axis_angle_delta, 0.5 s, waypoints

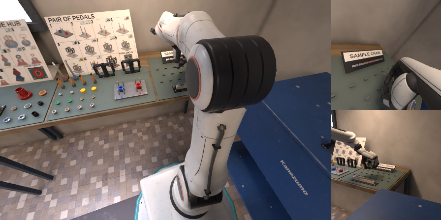R 623 -222 47, 6 -2 -100, 38 -92 4, 0, tips 24 54 154, 26 76 156, 10 62 96, -14 59 85, -30 55 76. Base. Camera 12 109 510, 59 -21 -78, -36 -93 -1

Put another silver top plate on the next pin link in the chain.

position: -7.1 -3.6 0.1; rotation: 0.01 0.00 1.00 33.2; thumb: 0.0 0.3 -0.1; index: 0.0 -0.3 -0.1; middle: 0.0 0.0 0.0; ring: 0.0 0.0 0.0; little: 0.1 0.0 0.0
base: 0.0 0.0 0.0
